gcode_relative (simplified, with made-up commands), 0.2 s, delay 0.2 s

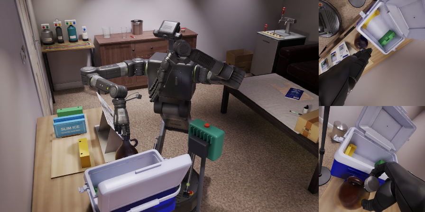R 512 -101 1022, 2 1 -100, 87 50 2, 59, tips 15 10 124, 24 83 125, 7 85 125, -10 41 66, -21 39 60. L 529 17 1340, 61 -78 -14, 9 -10 99, 30, tips 55 -104 75, 27 -144 97, 5 -154 102, -18 -145 97, -40 -123 85. Base. Camera 1522 404 1817, -83 -27 -49, -31 95 0

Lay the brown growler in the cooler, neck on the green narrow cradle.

T1 G91 G1 X-0.4 Y-0.3 Z21.5 A-0.3 B0.0 C-0.1 S52.7
T2 G91 G1 X0.0 Y0.0 Z0.0 A0.0 B0.0 C0.0 S29.6
